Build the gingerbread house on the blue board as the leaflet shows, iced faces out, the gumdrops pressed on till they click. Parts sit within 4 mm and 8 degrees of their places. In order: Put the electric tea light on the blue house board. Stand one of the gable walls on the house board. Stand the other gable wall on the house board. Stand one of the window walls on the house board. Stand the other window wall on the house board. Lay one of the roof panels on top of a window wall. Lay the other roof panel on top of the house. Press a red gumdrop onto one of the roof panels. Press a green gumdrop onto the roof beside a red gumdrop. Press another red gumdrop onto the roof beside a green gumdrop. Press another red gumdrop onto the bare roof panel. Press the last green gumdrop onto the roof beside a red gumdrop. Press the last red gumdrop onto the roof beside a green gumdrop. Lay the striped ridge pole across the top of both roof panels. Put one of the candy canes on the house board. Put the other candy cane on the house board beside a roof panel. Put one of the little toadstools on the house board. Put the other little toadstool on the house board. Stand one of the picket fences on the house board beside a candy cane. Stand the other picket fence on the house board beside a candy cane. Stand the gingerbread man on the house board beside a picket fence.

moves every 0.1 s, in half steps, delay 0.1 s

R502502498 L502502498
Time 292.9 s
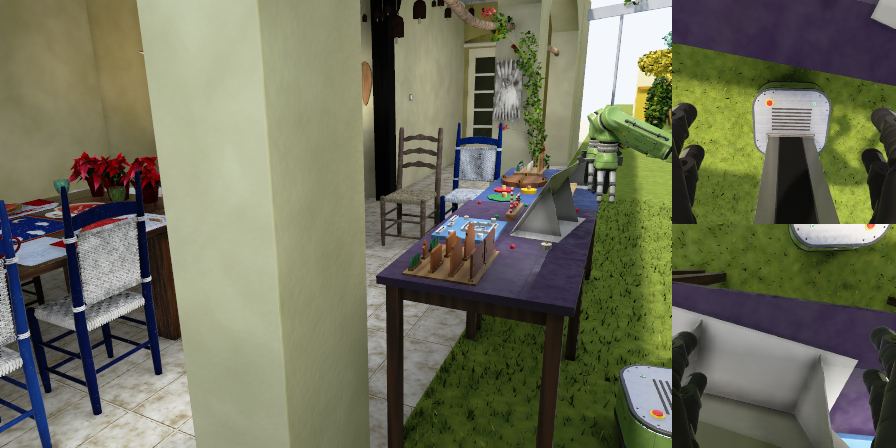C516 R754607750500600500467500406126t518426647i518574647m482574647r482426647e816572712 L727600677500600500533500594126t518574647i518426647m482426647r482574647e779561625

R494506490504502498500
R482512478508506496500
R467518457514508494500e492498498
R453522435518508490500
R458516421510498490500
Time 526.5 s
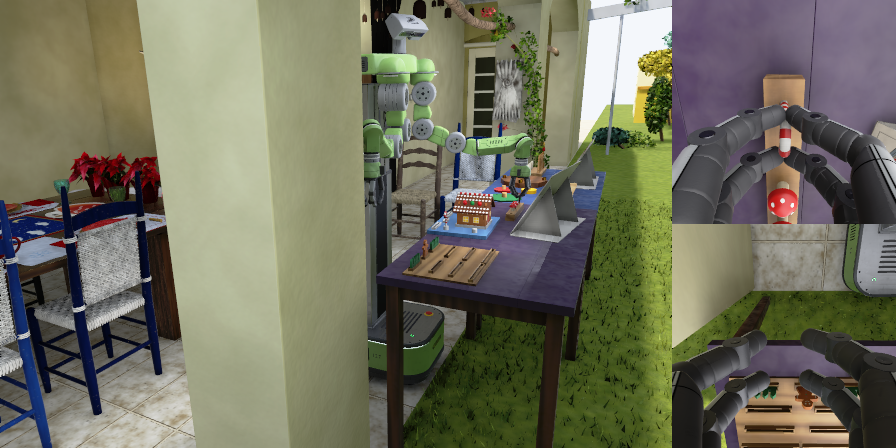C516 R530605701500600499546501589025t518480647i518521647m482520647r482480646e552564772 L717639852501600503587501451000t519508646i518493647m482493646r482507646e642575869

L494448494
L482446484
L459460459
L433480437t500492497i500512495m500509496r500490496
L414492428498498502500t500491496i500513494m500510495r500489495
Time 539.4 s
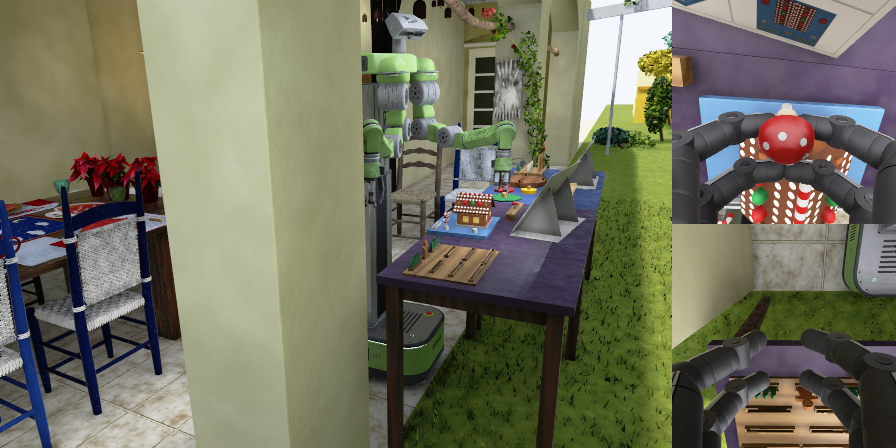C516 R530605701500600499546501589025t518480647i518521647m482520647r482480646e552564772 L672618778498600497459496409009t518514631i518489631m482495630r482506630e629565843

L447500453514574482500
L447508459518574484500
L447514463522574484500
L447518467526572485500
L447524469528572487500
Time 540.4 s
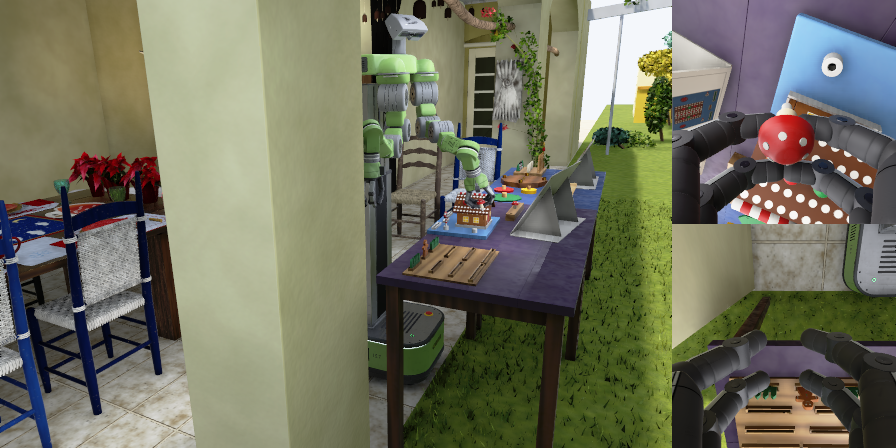C516 R530605701500600499546501589025t518480647i518521647m482520647r482480646e552564773 L645628757532592523408525529009t518514631i518489631m482495630r482506630e614556819

L482574510505526544500
L498572516497510538500
L502558514495502524500
L502530508496498510500
L500510504
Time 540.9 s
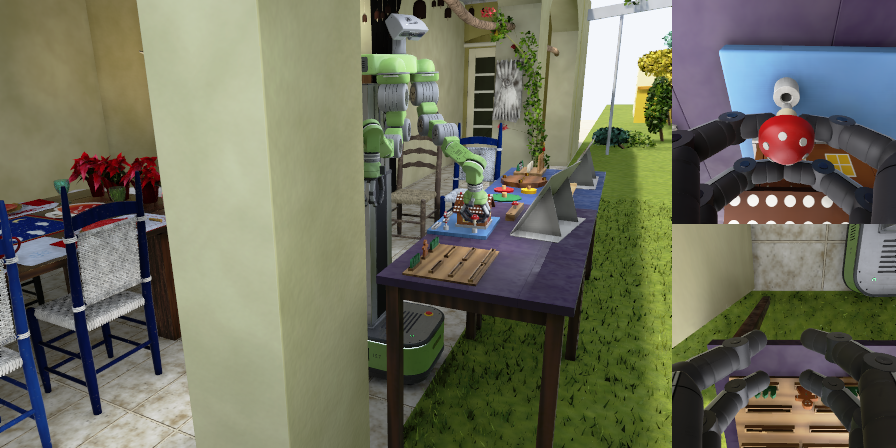C516 R530605701500600499546501589025t518480647i518521647m482520647r482480646e552564773 L641644758512597523412500547009t518514631i518489631m482495630r482506630e618559815

Lt500494497i499511494m500508496r500492496
Lt500496498i499508496m500505498r500496498
Lt500497498i499507496m500504498
L500502504i499507497
L498506504498500500500e498512502
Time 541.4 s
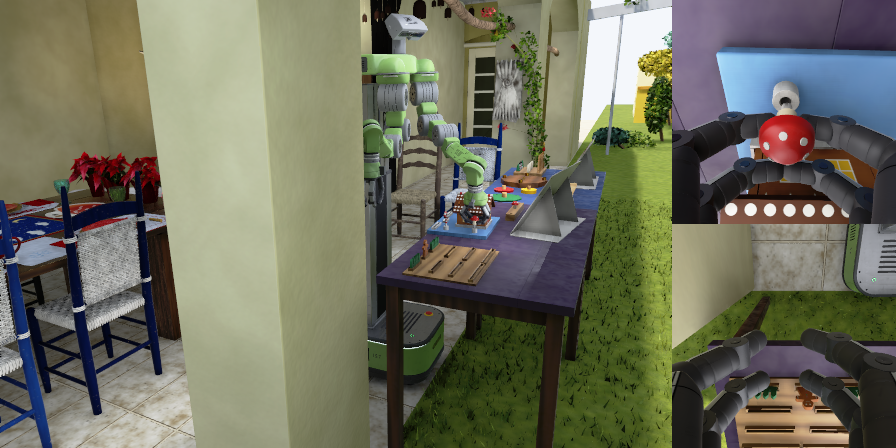C516 R529606701500600499546501589025t518480647i518521647m482520647r482480646e552564773 L641645757512597522411500546010t518514631i518489631m482494630r482506630e618560815

Re500500498 L498510504i499506497e496518504
L498510502
L498508502
L498508502
L500510504
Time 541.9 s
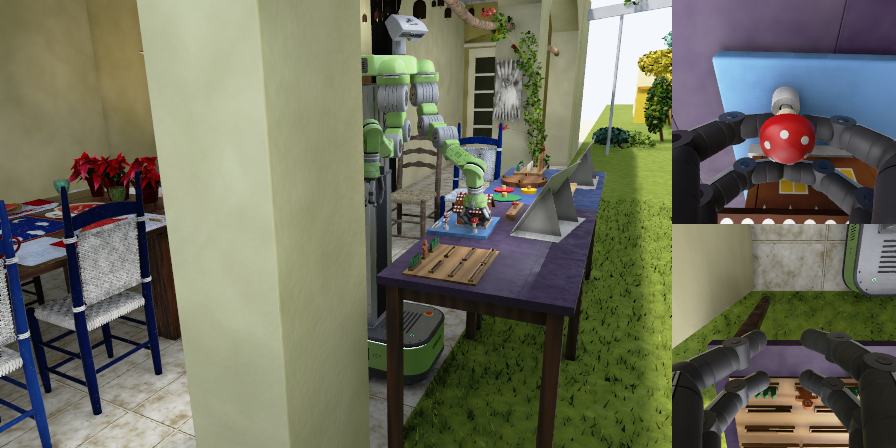C516 R530605701500600499546501589025t518480647i518521647m482520647r482480646e552564773 L641647757512597522411500546010t518514631i518489631m482494630r482506630e618562816

L500508504t500496498i499507496
L498508504i499507497
L498508504i499507497
Li499507497
Li499508496m500505497
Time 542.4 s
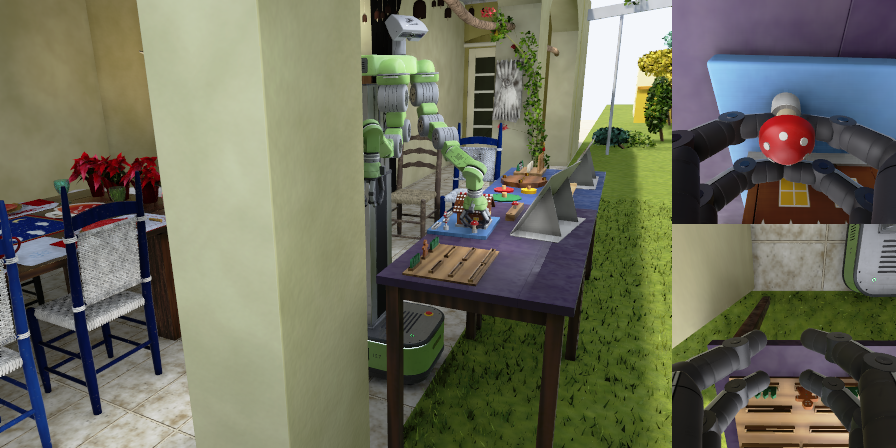C516 R530605701500600499546501589025t518480647i518521647m482520647r482480646e552564773 L641650758512597522411500546010t518514630i518489631m482494630r482506630e618563815

L498502504t500495498i499509496m500506497r500494497
Lt500494498i499510495m500507496
L498502504500500498500t500495498i499508496m500506497
L498500502t500499499i500503499m500502499r500498499
Lt500501500i500499500m500499500r500501500
Lt500502500m500498500
L500500504t500502500i500498500m500498500r500502500
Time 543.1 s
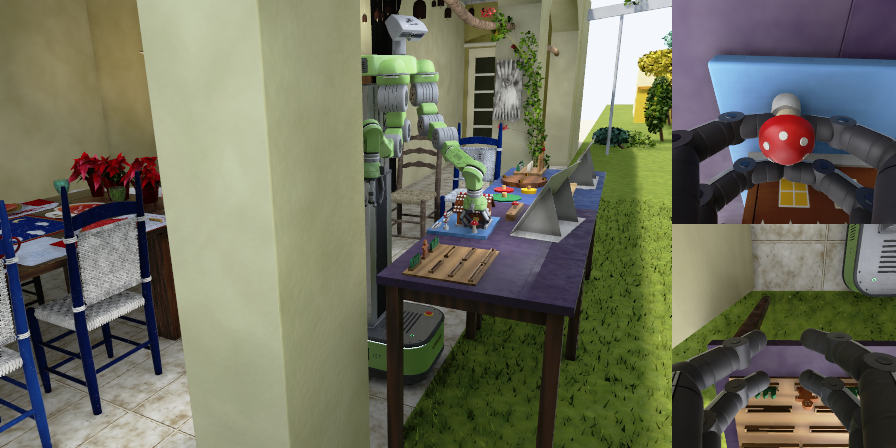C516 R530605701500600499546501589025t518480647i518521647m482520647r482480646e552564773 L641650757512597521411501546011t518515630i518488631m482494630r482507630e618563815

Lt500503500i500497500m500498500r500503500
Lt500506501i500494500m500493500r500508500
Lt500510500i500487500m500485500r500514500
Lt500514500i500480500m500480500r500518500
Lt500512501i500485500m500482500r500517500
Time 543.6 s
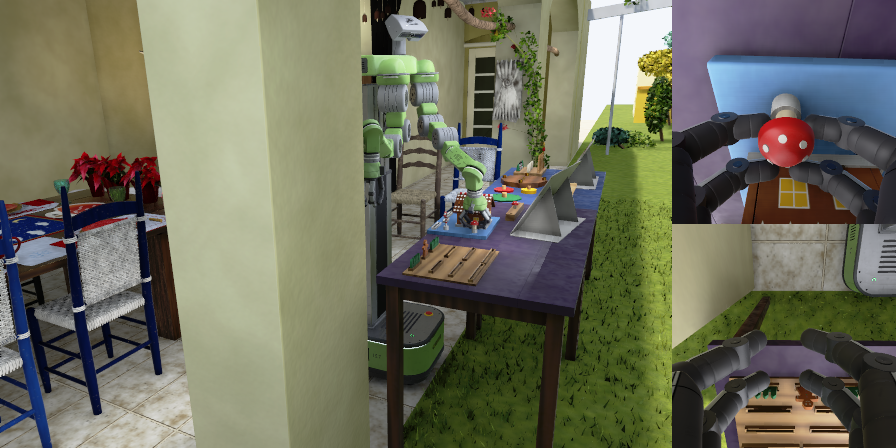C516 R530605701500600499546501589025t518480647i518521647m482520647r482480646e552564773 L641650758512597522411501546023t518521631i518482630m482487630r482514630e618563815

L500494502t500506501i500492500
L498476502
L500456504
L504432508498496500500t500499499m500499500
L508416514498488500500
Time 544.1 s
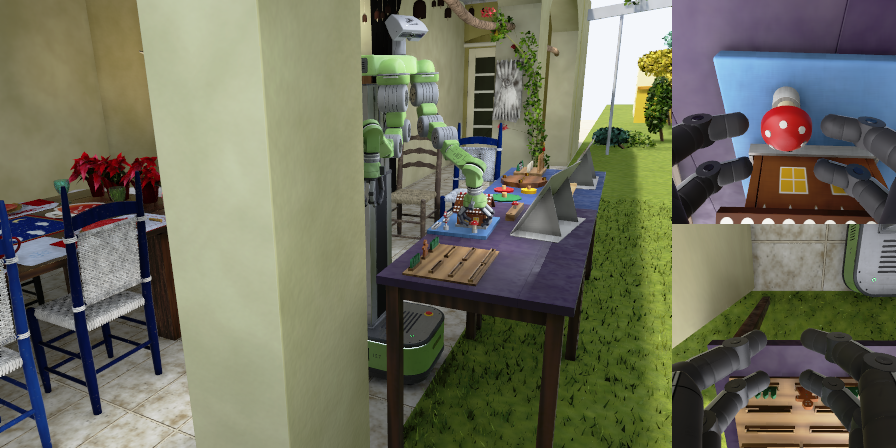C516 R530606701500600499546501589025t518480647i518521647m482520647r482480646e552564773 L641645757513597521411501546048t518532632i518468630m482469631r482531630e618562817

L516400520496478498500e505478530
L525394531494466496500
L541408549490448496500
L555432565486432496500
L564458575486420498500
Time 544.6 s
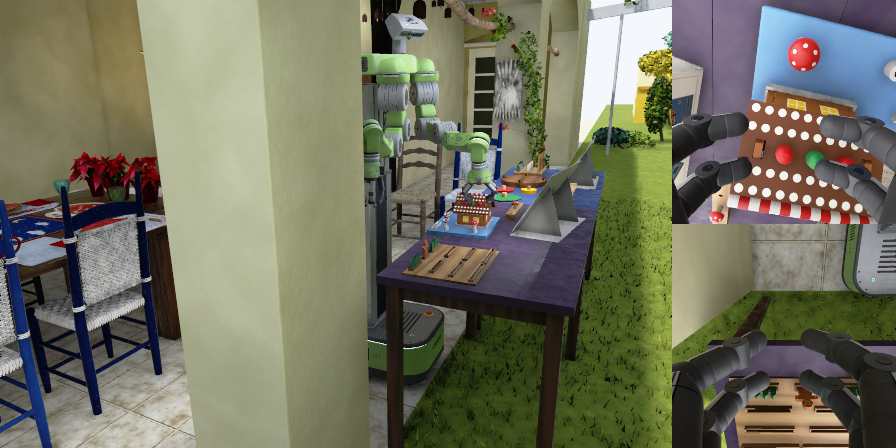C516 R530606701501600499546500589025t518480647i518521647m482520647r482480646e552564773 L646622764510598517403506523047t518531631i518468630m482469631r482531630e619558827

L566478577486416498500
L566494577488416500500
L566502577488416500500
L566506577490418502500
L566510577492418504500
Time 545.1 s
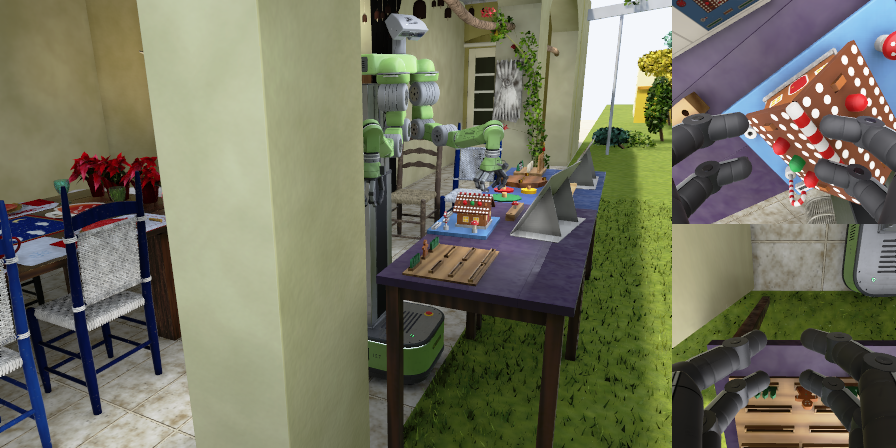C516 R530605701500600499546501589025t518480647i518521647m482520647r482480646e552564773 L663616782501600508412505452047t518531631i518468630m482469631r482531630e624564844

L564514577492418506500
L564516577492418508500
L562518575494418510500
L564522575496418510500
L562528573498418512500
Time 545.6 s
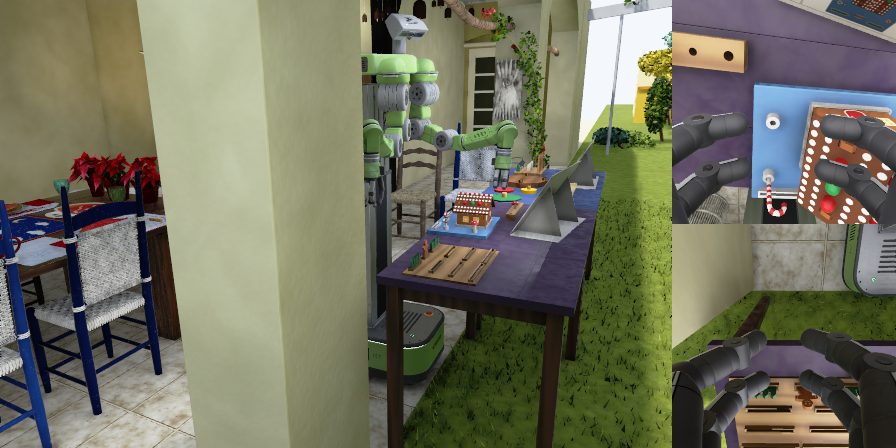C516 R530605701500600499546501589025t518480647i518521647m482520647r482480646e552564772 L679620801493600497468495405047t518531631i518468630m482469631r482531630e628571855

L560532571498420514500
L558536569498420514500
L558544569500420516500
L557550567502420518500
L551554561502428518500
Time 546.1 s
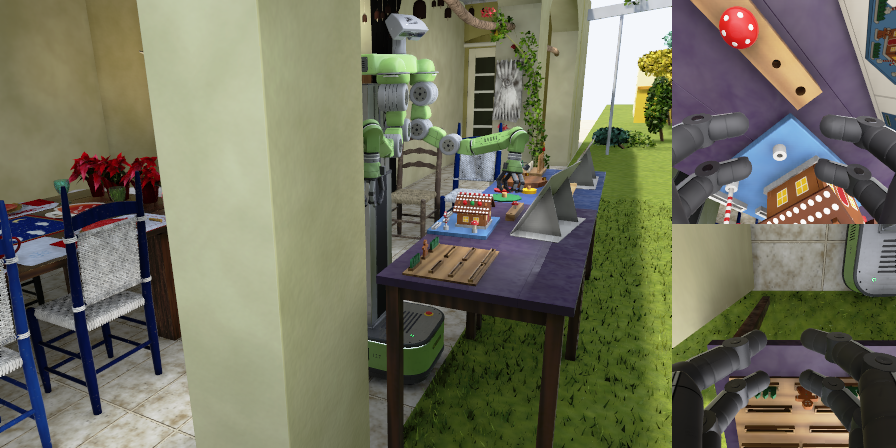C516 R530605701500600499546501589025t518480647i518521647m482520647r482480646e552564772 L695629819485598487540494409047t518531631i518468630m482469631r482531630e636577862

L535556543502450512500
L517552524502472506500
L504532510
L500510504500498498500
hold
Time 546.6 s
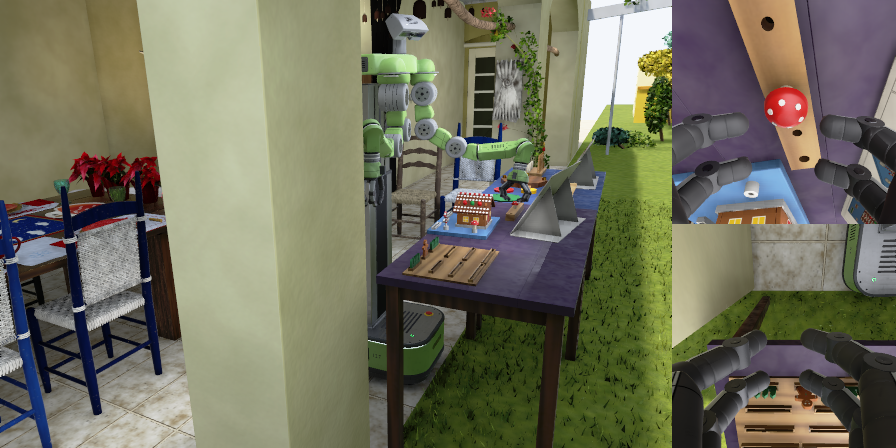C516 R530605701500600499546501589025t518480647i518521647m482520647r482480646e552564772 L703642828481596482572501431047t518531631i518468630m482469631r482531630e642580865

hold
hold
hold
L498516500500500498500t500496500i500505500m500505500r500495500e498494500
L498532500
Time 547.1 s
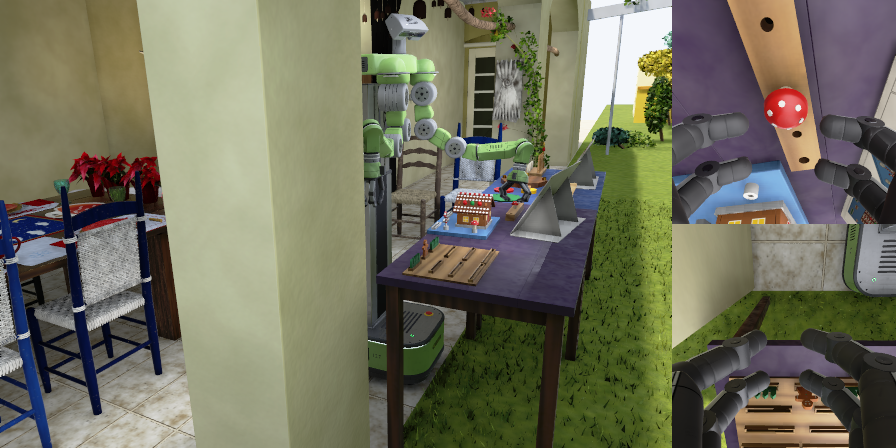C516 R530605701500600499546501589025t518480647i518521647m482520647r482480646e552564772 L703642828482597482572501431047t518531631i518468630m482469631r482531630e641580865

L498540502500500498500t500495500i500505500m500505500
L500534502t500495500i500505500m500505500r500495500
L500520502i500505500m500505500r500496500
L500506502500500498500i500505500m500505500r500496500
Lt500498500i500505500m500505500r500496500
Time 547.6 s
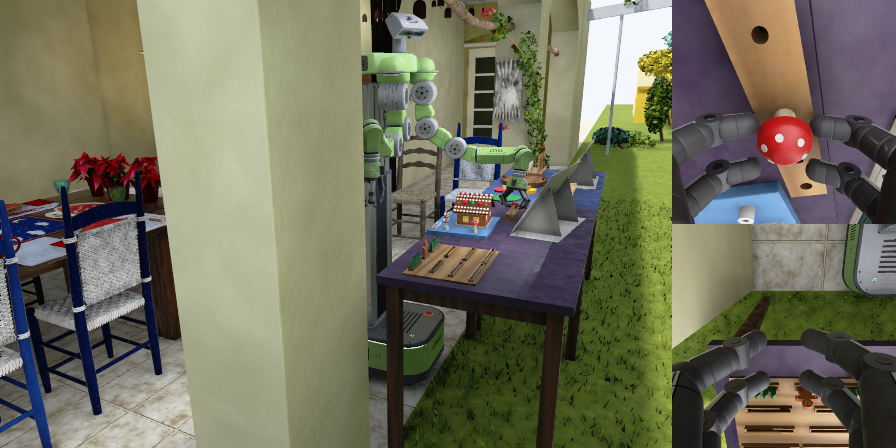C516 R530605701500600499546501589025t518480647i518521647m482520647r482480646e552563773 L703650828482597482572500431032t518524631i518476630m482477630r482524630e641581865

Lt500498500i500505500m500505500r500496500
Lt500497500i500505500m500505500r500496500
Lt500497500i500504500m500505500r500496500
Lt500496500i500504500m500505500r500496500
Lt500496500i500504500m500505500r500496500
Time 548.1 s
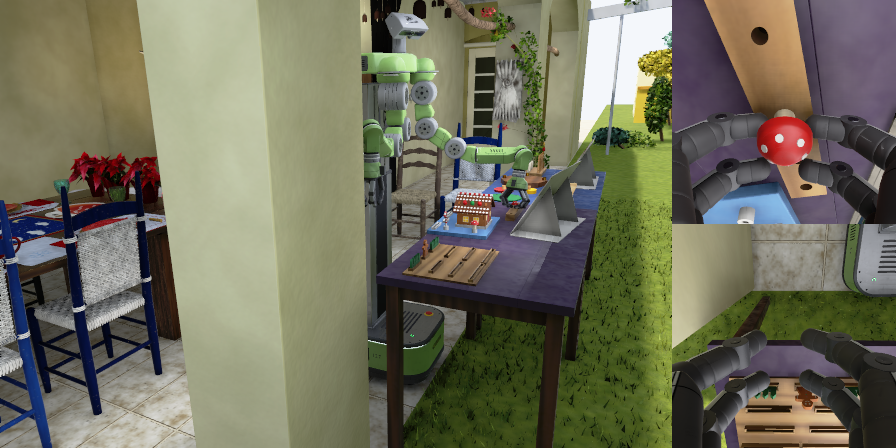C516 R530605701500600499546501589025t518480647i518521647m482520647r482480646e552563773 L703650828483597482572500431022t518520630i518483630m482483630r482518630e641581865

Lt500496500i500504500m500505500r500496500
Lt500496500i500504500m500505500r500496500
Lt500496500i500504500m500505500r500496500
Lt500496500i500505500m500505500r500496500
Lt500501500i500499500m500505500r500496500
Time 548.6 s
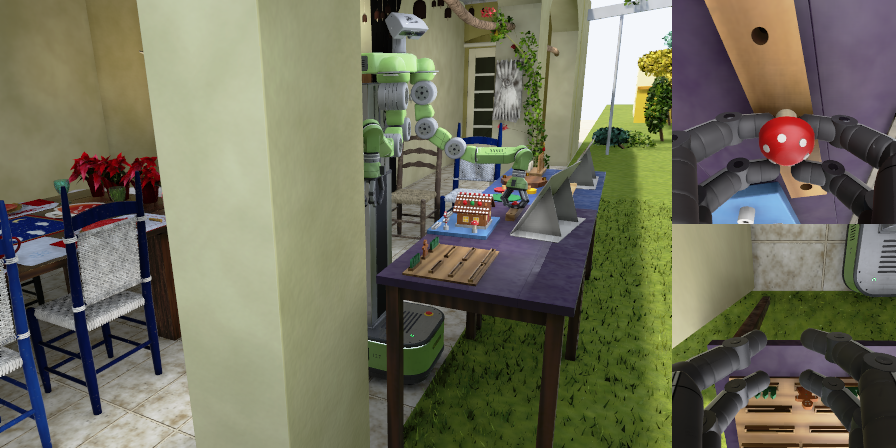C516 R530605701500600499546501589025t518480647i518521647m482520647r482480646e552563773 L703650828483597482572500431012t518515631i518487631m482491631r482513630e641581865

Li500499500m500505500r500496501
Lr500496501
Lr500495500
Lt500498500i500501500r500499500
Lt500496499i500505498m500505497r500496497
Lt500495498i500506497m500506496r500495496
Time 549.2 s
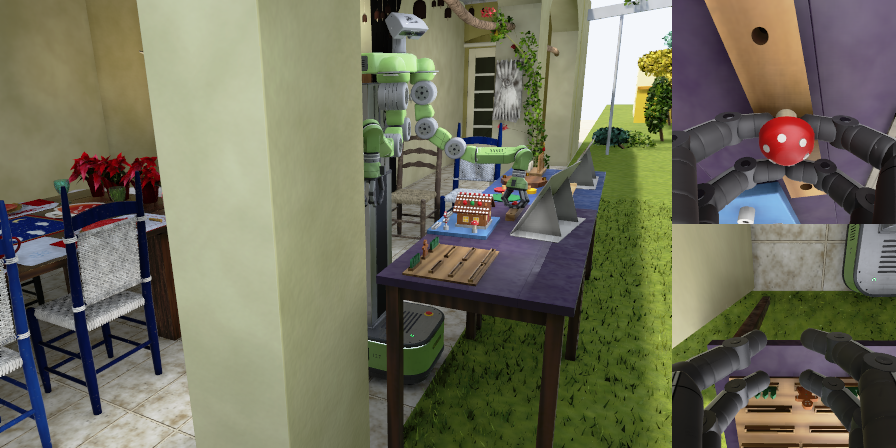C516 R530605701500600499546501589025t518480647i518521647m482520647r482480646e552563773 L703650828483597482572500431013t518515631i518487631m482495631r482508631e641581865

Lr500496497
Lt500496498m500506497r500495497
hold
Li500506497
Lr500494497
Lt500496498
Lm500506496
L498496502t500495498i500507497
L498480502m500507496r500493497
L496462500
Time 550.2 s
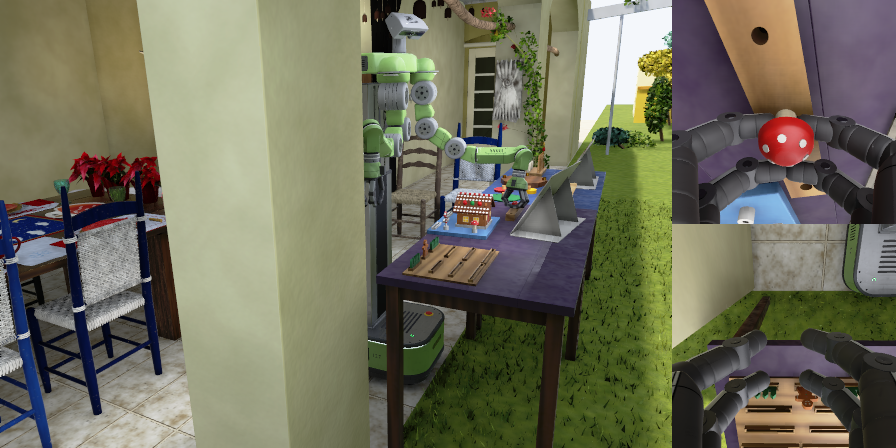C516 R530605701500600499546501589025t518480647i518521647m482520647r482480646e552563773 L703650828483597482572500431010t518514630i518488630m482496630r482508630e641581865

L478454488500496500500r500493496
L453460473500490500500i500508496m500508496r500492496
L425472456500484500500t500494497i500509495m500509495r500491495
L405486444500480502500i500510494m500510494r500490494
L397494438500480502500t500493496i500511494
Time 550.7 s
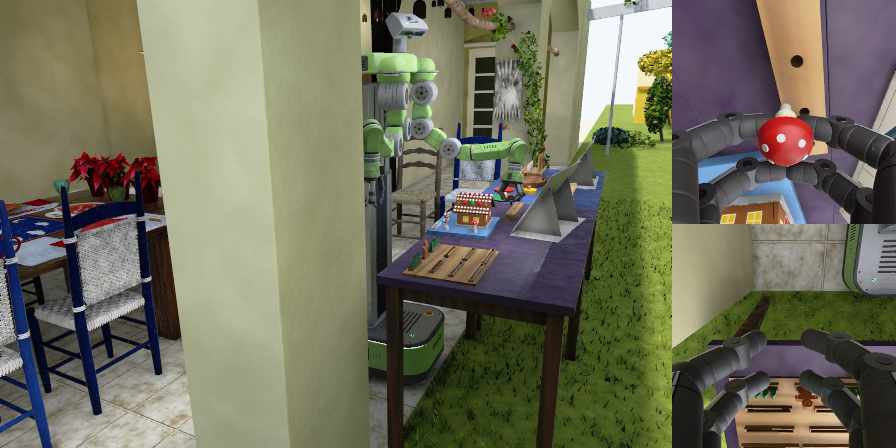C516 R530605701500600499546501589025t518480647i518521647m482520647r482480646e552563773 L694641823485597481577499436010t518513630i518488630m482496630r482508630e633582866

L397496438498480502500
L399498440498480502500
L405502444498480502500
L431518460498486502500
L458532477498492502500
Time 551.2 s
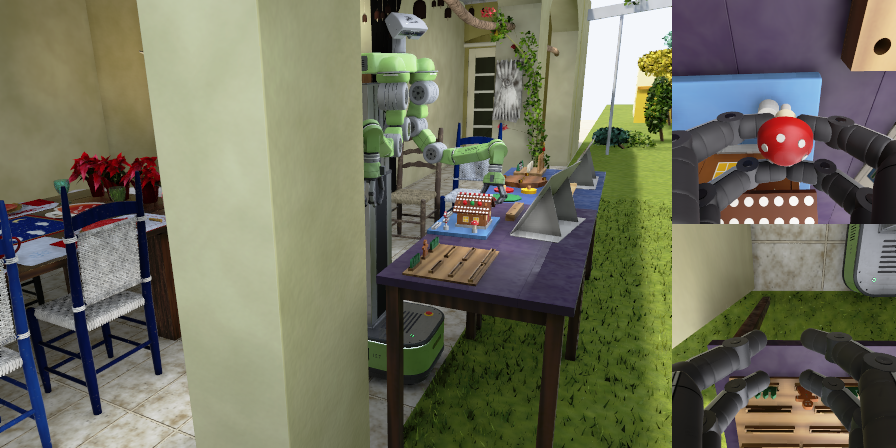C516 R530605701500600499546501589025t518480647i518521647m482520647r482480646e552563773 L669640806489597478587499451009t518513630i518488630m482496630r482508630e616587868

L484526492
hold
hold
L500500504
hold
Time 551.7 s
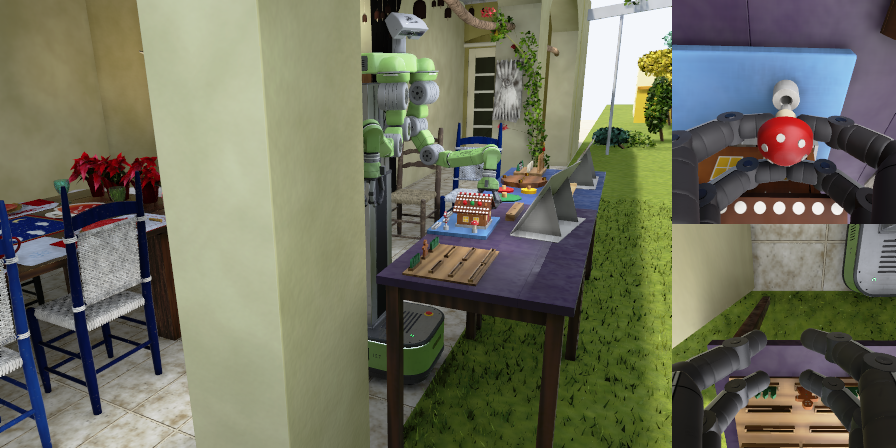C516 R530605701500600499546501589025t518480647i518521647m482520647r482480646e552563773 L664644803489597477589500454009t518513630i518488630m482496630r482508630e614589869

L500504502500500502500
L502508500
L502510502
L500510502
L498510502
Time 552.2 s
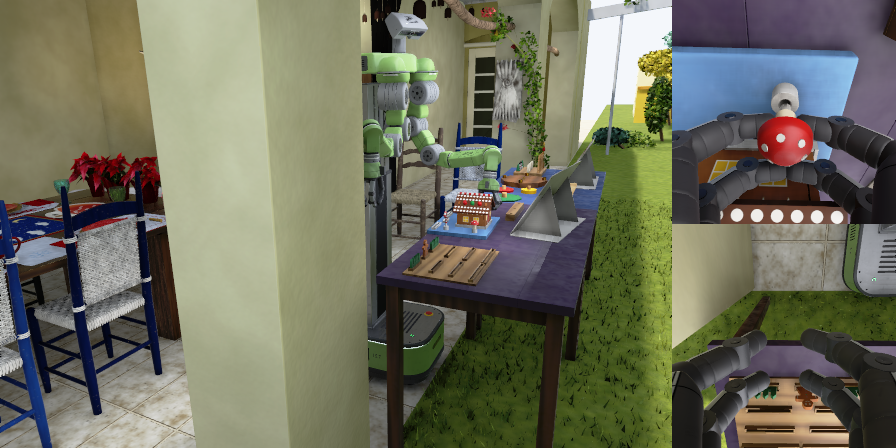C516 R530605701500600499546501589025t518480647i518521647m482520647r482480646e552563773 L664646803488597477589500454009t518513630i518488630m482496630r482508630e615589869

L498510502
L500510502
L500508502
L500508502
L500510502
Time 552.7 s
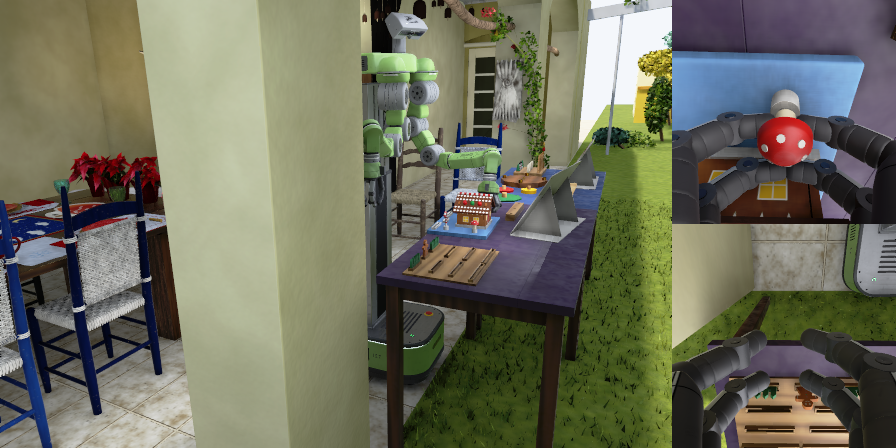C516 R530605701500600499546501589025t518480647i518521647m482520647r482480646e552563773 L664649803488597477589500454009t518513630i518488630m482496630r482508630e615590869

hold
hold
hold
hold
R516504492502500502500t500494500i500505500m500506500r500494500 Lt500497499i500506498m500505497r500495497
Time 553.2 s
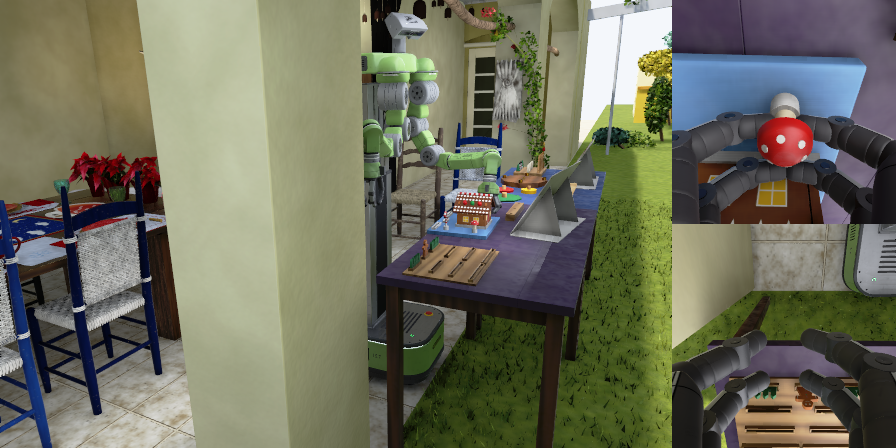C516 R529605701500600499546501589025t518480647i518521647m482520647r482480646e552563773 L664650803488597477589500454009t518513630i518488630m482496630r482508630e615590869

R536514479504500506500t500489500i500511500m500511500r500489500 L498500502t500501500i500501500m500501500r500499500
R563524463506500512500t500484500i500516500m500516500r500484500 Li500499500m500499500r500501500
R581532456508502514500t500483500i500518500m500518500r500482500 L500500502t500502500i500498500m500498500r500502500
R595538458508502516500t500482500i500519500m500519500r500481500 Lt500502500i500497500m500498500r500502500
R601542468508502516500t500482500i500519500m500519500r500481500 Lt500503500i500497500m500497500r500503500
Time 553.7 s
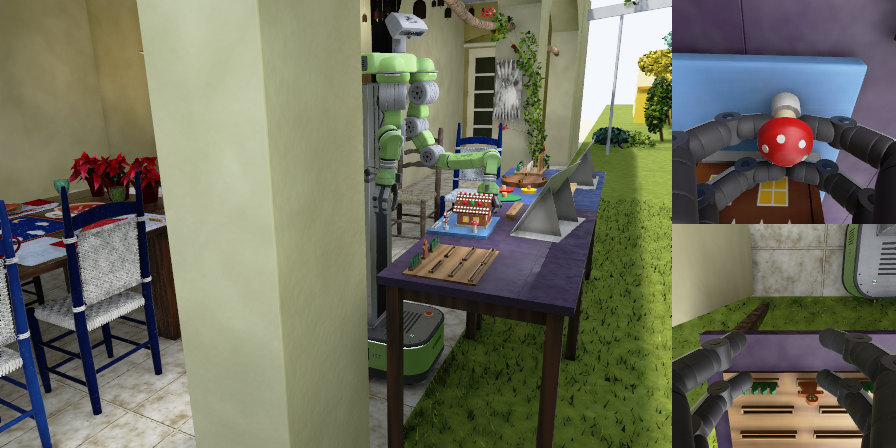C516 R543611693492600505546500589060t518462647i518537647m482537647r482463647e555565767 L664650803488597477589500454013t518515630i518486630m482495631r482510631e614590869

R602544486508500516500t500483500i500518500m500518500r500482500 Lt500509501i500491500m500488500r500510500
R602544504508500516500 Lt500512501i500483500m500481500r500515500
R597546528508500516500 Lt500515502i500479502m500478500r500519500
R593546544508502516500 L498494504t500509501i500488500
R583544562508502514500 L498478502i500497500
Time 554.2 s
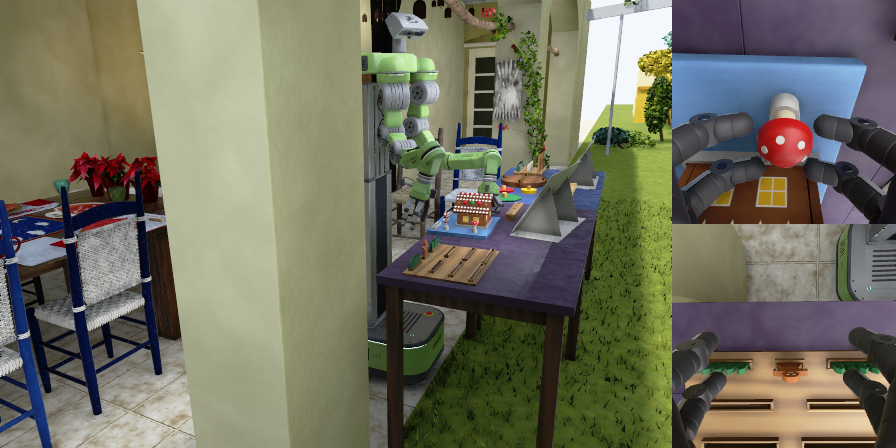C516 R569623694476596513547500588099t518442647i518558647m482557647r482443647e565569760 L664650803488597477589500454045t518529632i518469631m482475631r482526631e614590869

R572540576510502514500 L502460504500498500500
R560542581510500514500 L516448518502492502500
R550546577508500512500 L531446539504482504500t500499499
R533548555506500508500 L553454561508470504500
R515544528 L568464578510462504500
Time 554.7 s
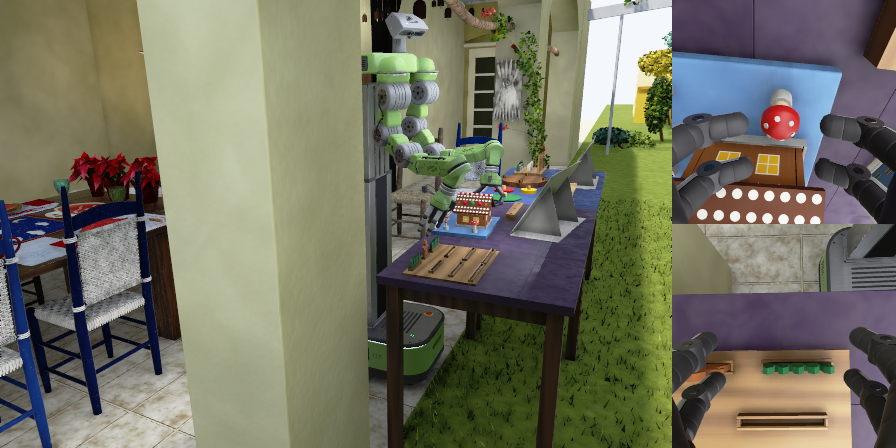C516 R585635712463591519548500588100t518442647i518558647m482558647r482442647e571573767 L668639808489597478593502462047t518531631i518469631m482470631r482531631e615588869

R506526508 L572470586512458506500
L572470590512458506500
L568468594512458504500
L564468599512456502500
L558468601512456502500
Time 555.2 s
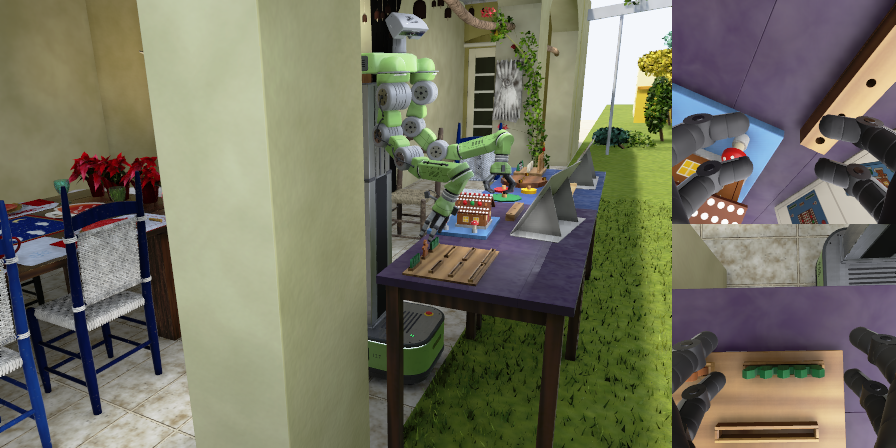C516 R586640714463591520548500588100t518442647i518558647m482558647r482442647e571576768 L686631830491598483600508499046t518531631i518469631m482470631r482531631e621584871

R498500502 L552468603512456504500
R498500502 L550468605512456502500
L546468607512456502500
L540468609512456502500
L536468611510458500500
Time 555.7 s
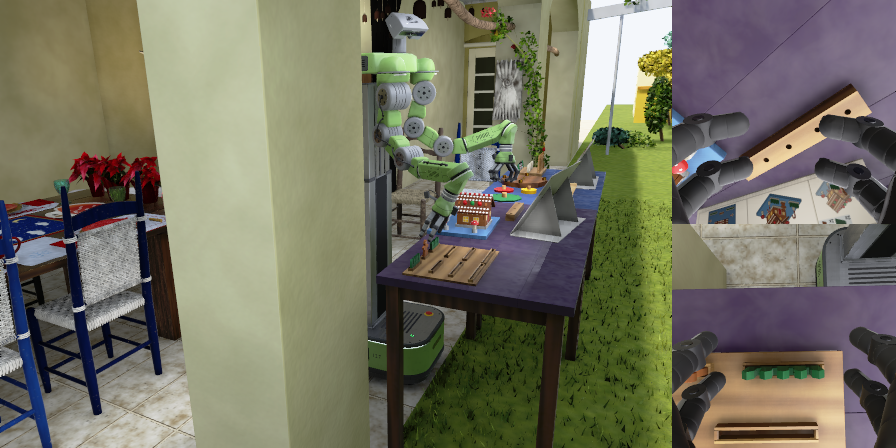C516 R586640714463591520548500588100t518442647i518558647m482558647r482442647e571576768 L699623857494599489592509538046t518531631i518469631m482470631r482531631e628579874

L530470613510456500500
L527470615510456500500
L523470615510456498500e523472527
Re502498498 L519468614510456498500e521470528
L518468612510456498500
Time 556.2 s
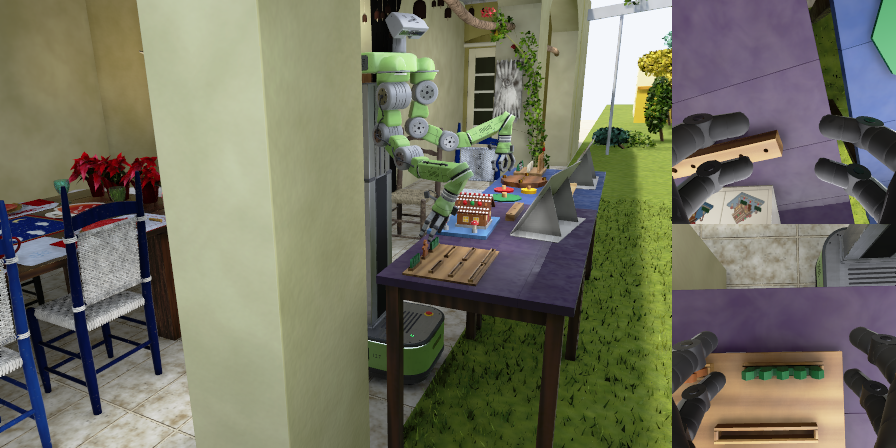C516 R586640714463591520548500588100t518442647i518558647m482558647r482442647e571576768 L707615886498600494571506570046t518531631i518469631m482470631r482531631e634574881

L514472608508458498500
L510478588506466498500
L505482564506476498500
L501490536
hold
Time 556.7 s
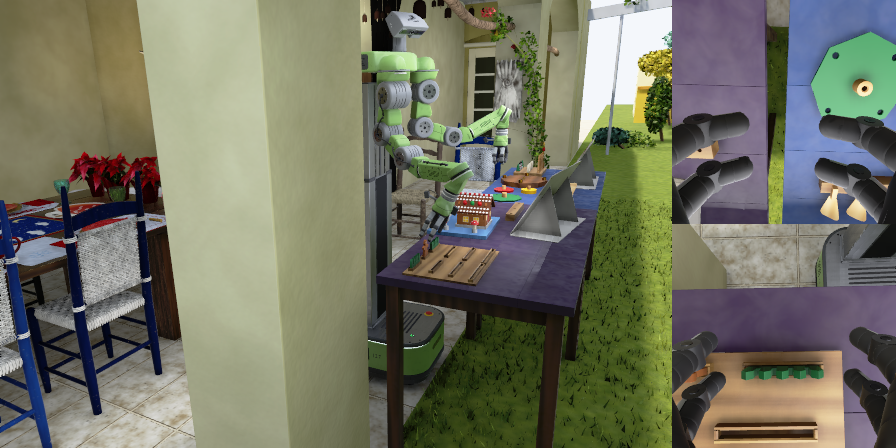C516 R586640714463591520548500588100t518442647i518558647m482558647r482442647e571576768 L710609909500600499547501588046t518531631i518469631m482470631r482531631e639570888

L498498500
hold
hold
hold
L498498500500498500500
hold
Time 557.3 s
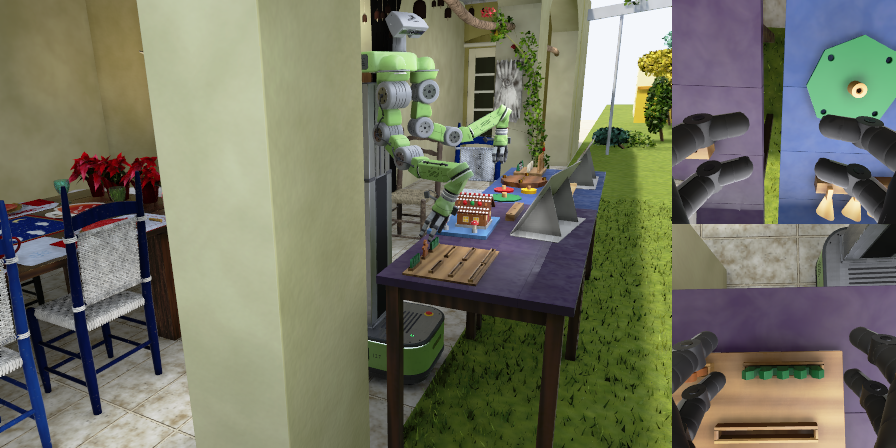C516 R586640714463591520548500588100t518442647i518558647m482558647r482442647e571576768 L710609909500600500547500588046t518531631i518469631m482470631r482531631e639569889

hold
R498514500500502502500t500504500i500499500m500498500r500502500
R496530498t500510500i500493500m500493500r500508500
R496536500t500513500i500490500m500489500r500511500
R498532500i500490500m500489500r500511500
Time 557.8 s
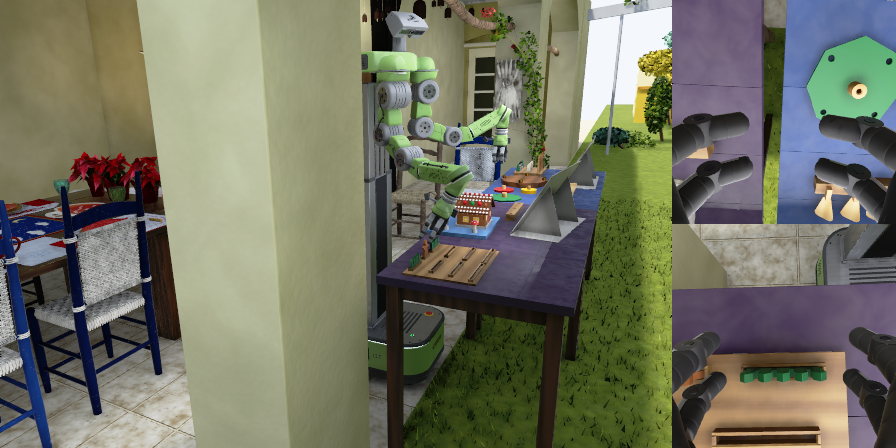C516 R586643714462590521548500587095t518446647i518556647m482556647r482444647e572578768 L710609909500600500546500589046t518531631i518469631m482470631r482531631e639569888

R498520500t500496500i500499500m500498500r500502500
Rt500501500i500492500m500492500r500509500
Rt500508500i500483499m500483499r500518499
R498500502t500517498i500475497m500475497r500525497
Rm500476497r500524497
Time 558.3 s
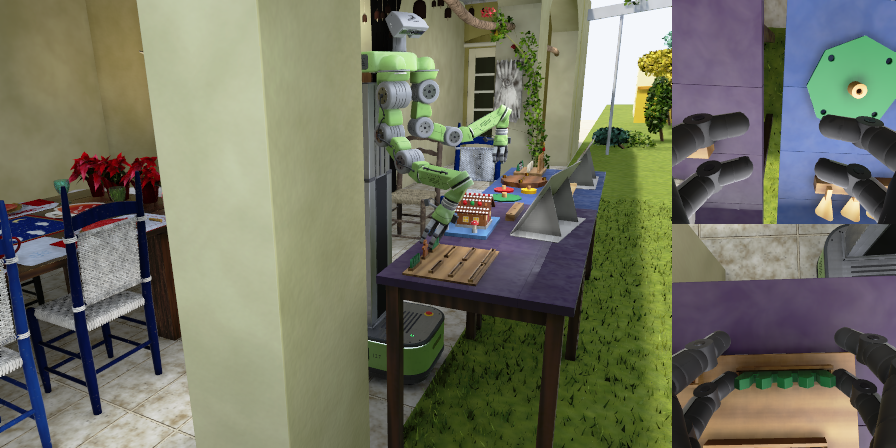C516 R586647714462590521548500587073t518454647i518543647m482546647r482454647e572580767 L710609909500600500546500589046t518531631i518469631m482470631r482531631e639569889

Rt500495500i500510500m500498500r500501500
hold
hold
hold
Rm500496500
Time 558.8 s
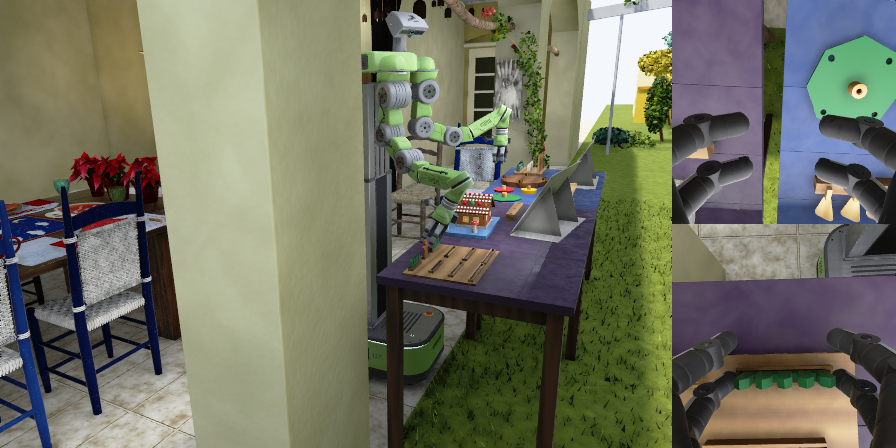C516 R586647714462590520548500588070t518456647i518542646m482547647r482454647e572580767 L710609909500600500546500589046t518531631i518469631m482470631r482531631e639569888

Rr500503500
R496500500
Rm500495499r500504499
hold
Rm500494499r500505499
hold
R500488500m500494500r500506500
R500470502498500500500
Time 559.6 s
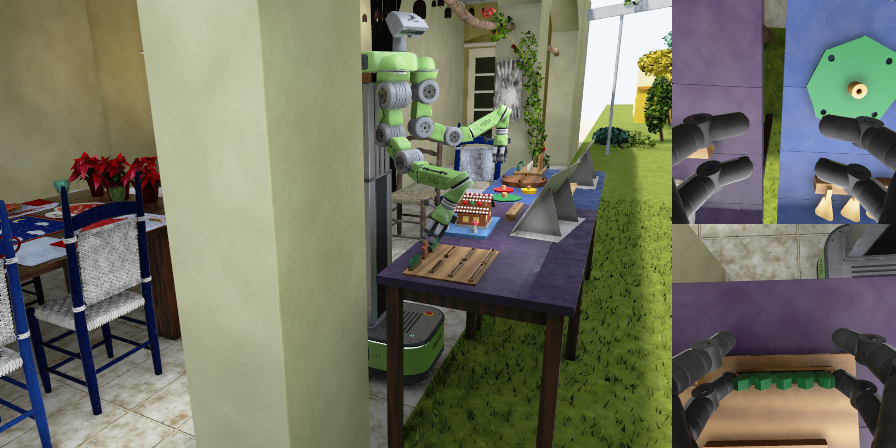C516 R586647714462590520548500588073t518456647i518544646m482546646r482453646e572580767 L710609909500600500546500589046t518531631i518469631m482470631r482531631e639569888

R516452512488502506500r500507501
R545446529468508515500m500494501
R575446546449512523500r500508501
R591450556439514527500m500493501r500508500
R597452564435514525500
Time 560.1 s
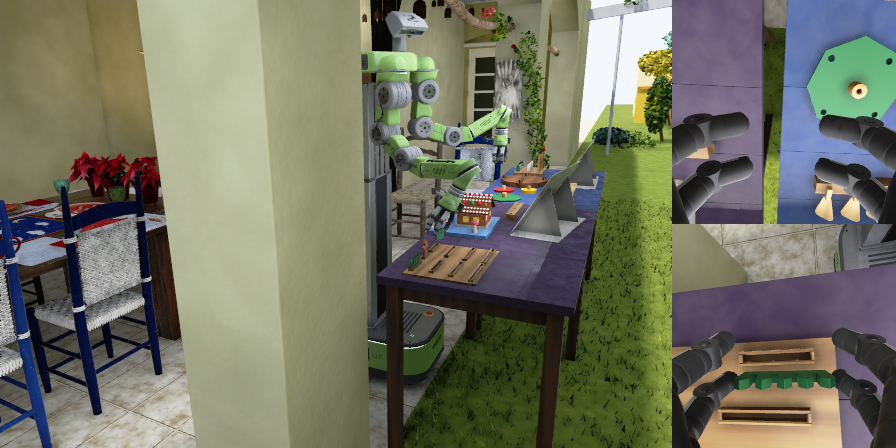C516 R594636718455589503551523583073t518456647i518544646m482546647r482454647e572578775 L710609909500600500546500589046t518531631i518469631m482470631r482531631e639569888

R593456568436512517500m500492500
R576456580446504501500m500491500
R552456595462494483500r500508500
R520460600481482470500
R488468596499472462500m500491499
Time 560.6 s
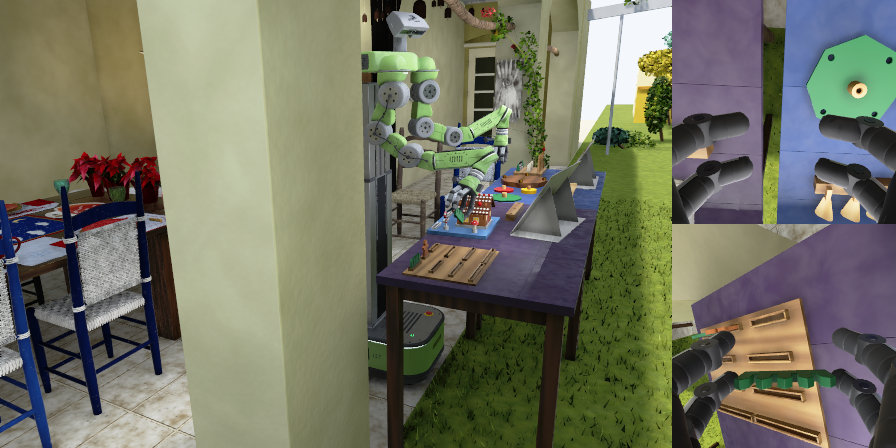C516 R615624737449578464553562558073t518456647i518544646m482546647r482454647e574576785 L710609909500600500546500589046t518531631i518469631m482470631r482531631e639569888

R470478587511466456500m500490499r500509499
R462486583517464456500
R460490583519462456500m500490499
R464494593521464462500
R472502605525468469500m500490499r500510499
